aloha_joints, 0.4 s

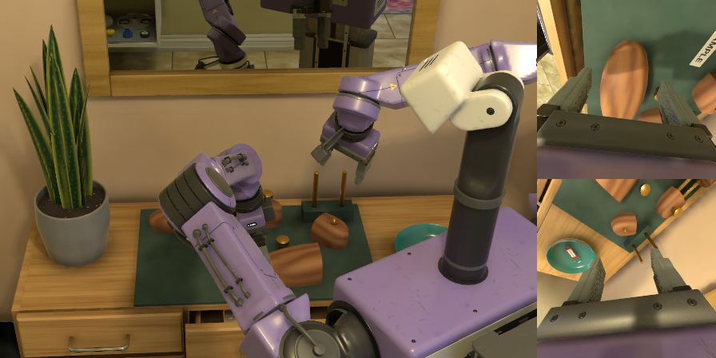R joints 151 24 47 111 94 81 -76, 489 -128 262, 34 -17 -93, 86 46 22, 66. L joints 115 7 44 75 -16 -67 -59, 546 14 74, -10 -22 -97, 91 -42 0, 94. Torso joints 722. Base. Camera -552 725 1173, 68 -45 -58, -53 -85 3
[2.009, 0.121, 0.764, 1.301, -0.271, -1.169, -1.025, 1.00, 2.641, 0.425, 0.825, 1.932, 1.633, 1.422, -1.329, 0.70, 0.722, 0.000, 0.000, 0.000]

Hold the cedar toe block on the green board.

[2.010, 0.112, 0.779, 1.299, -0.255, -1.170, -1.019, 1.00, 2.641, 0.424, 0.824, 1.932, 1.633, 1.423, -1.329, 0.70, 0.722, 0.000, 0.000, 0.000]
